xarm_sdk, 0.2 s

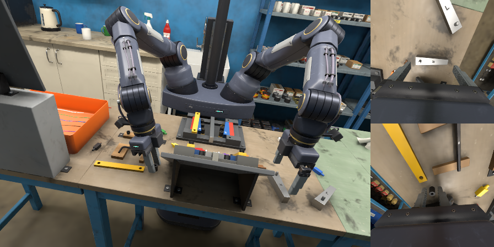R 604 -144 19, 6 27 -96, -98 21 -1, 28. L 601 244 70, 0 0 -100, 99 12 0, 110. Base. Camera 1085 -26 487, -85 -6 -52, -14 99 10
right.set_servo_cartesian([603.7, -144.3, 19.1, -179.6, 16.1, -101.7])
right.set_gripper_position(213)
left.set_servo_cartesian([601.0, 243.6, 69.9, -179.9, 0.2, 97.0])
left.set_gripper_position(850)
base.move(0.0, 0.0, 0.0)

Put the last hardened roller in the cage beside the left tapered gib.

right.set_servo_cartesian([603.7, -144.3, 19.1, -179.9, 16.2, -101.8])
right.set_gripper_position(0)
left.set_servo_cartesian([601.2, 243.6, 69.7, -179.9, 0.2, 97.0])
